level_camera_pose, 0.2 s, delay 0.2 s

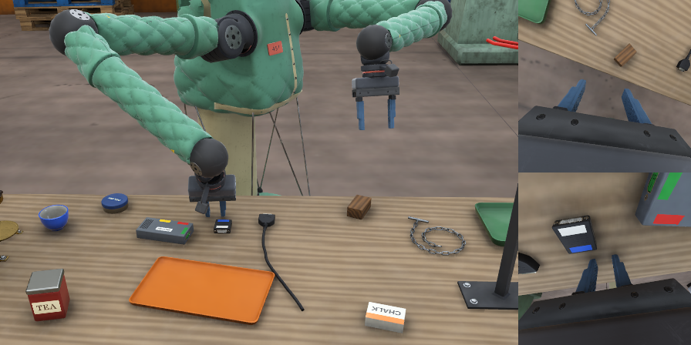R -130 729 1194, -1 92 40, -100 0 -3, 27. L 288 557 1323, 3 94 -35, -100 0 -8, 66. Camera 1506, -1 46 89, 100 3 0
R468682548499592540400500497027 L572639581503594465400500492066

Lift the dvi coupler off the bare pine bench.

R470676542500591541400500501062
